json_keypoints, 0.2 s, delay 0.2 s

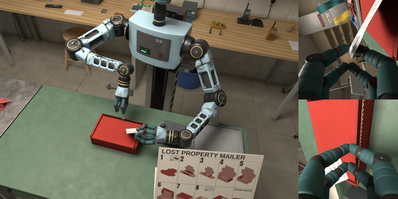R 429 -33 951, 52 10 -85, -83 -15 -53, 0, tips 18 -3 130, 19 6 131, -19 4 131, -19 -5 131. L 531 125 977, 30 -95 -5, 26 13 -96, 6, tips 18 15 131, 19 -7 131, -19 -7 132, -19 7 132. Base. Camera 1077 388 1882, -63 -25 -74, -42 91 5
{"right": {"points": [366.1, -45.5, 1052.3, 436.9, -31.8, 955.9, 420.3, -34.9, 945.3], "thumb": [18.4, -2.9, 130.1], "index": [18.6, 6.4, 130.6], "middle": [-18.6, 4.0, 130.6], "ring": [-18.6, -5.4, 130.9]}, "left": {"points": [494.7, 239.3, 983.0, 534.1, 126.7, 964.8, 527.5, 123.4, 989.2], "thumb": [18.4, 15.0, 131.4], "index": [18.6, -6.8, 131.3], "middle": [-18.6, -6.7, 132.0], "ring": [-18.6, 6.9, 131.9]}, "base": [0.0, 0.0, 0.000]}

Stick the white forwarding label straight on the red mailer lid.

{"right": {"points": [364.6, -46.1, 1052.9, 435.1, -32.9, 956.2, 418.4, -36.0, 945.7], "thumb": [18.4, 20.4, 114.8], "index": [18.6, -28.2, 104.9], "middle": [-18.6, -30.5, 103.2], "ring": [-18.6, 29.2, 104.1]}, "left": {"points": [495.1, 239.6, 982.8, 533.8, 126.6, 967.2, 528.7, 124.0, 986.3], "thumb": [18.4, 2.7, 126.3], "index": [18.6, 8.0, 122.9], "middle": [-18.6, 12.0, 121.6], "ring": [-18.6, -11.7, 121.6]}, "base": [0.1, -0.1, 0.000]}
